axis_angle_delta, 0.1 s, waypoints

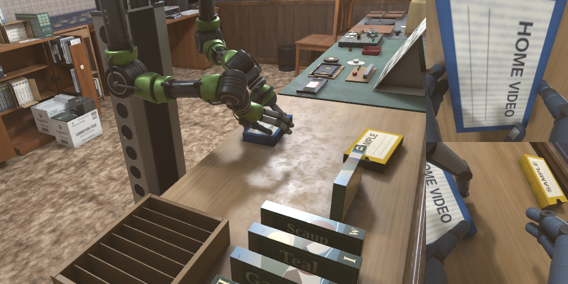R 469 -14 69, 54 56 -63, 84 -30 46, 78, tips 0 -47 146, 12 48 147, -12 48 147. L 391 64 21, 11 1 -99, 99 9 11, 121, tips 0 63 145, 12 -77 144, -12 -74 145. Base. Camera 880 -881 541, -54 70 -47, 81 58 -8

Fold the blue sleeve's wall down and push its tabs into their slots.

right position: -0.2 0.1 -0.9; rotation: -0.74 -0.57 -0.35 2.0; gripper: 9.8; thumb: 0.0 -1.9 -0.2; index: 0.0 0.0 0.0; middle: 0.0 0.0 0.0
left position: 0.1 0.1 0.0; rotation: -0.11 0.99 -0.03 0.5; gripper: 11.7; thumb: 0.0 0.0 0.0; index: 0.0 0.1 0.0; middle: 0.0 0.1 0.0
base: 0.0 0.0 0.0
